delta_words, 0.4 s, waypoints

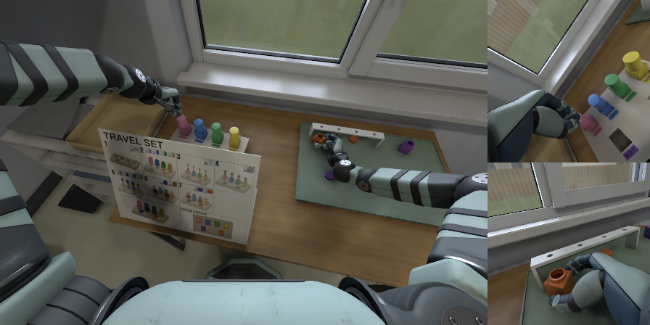R 304 606 488, -49 51 71, 82 0 57, 43, tips 13 11 105, 20 68 106, 5 67 106, -8 34 56. L -220 449 475, -1 100 -1, -29 -1 -96, 0, tips 13 -35 103, 20 -42 105, 5 -41 105, -9 -35 50. Base. Head 0 57. Camera 1398, 0 84 54, 100 0 0

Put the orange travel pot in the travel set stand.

R left 3 down 1 away 4 tipaway 0 close 14t500506500i500491500m500491500r500500500 L right 1 near 1 tipaway 0 open 1t499498499i500502499m500500500r500500500 B500500500
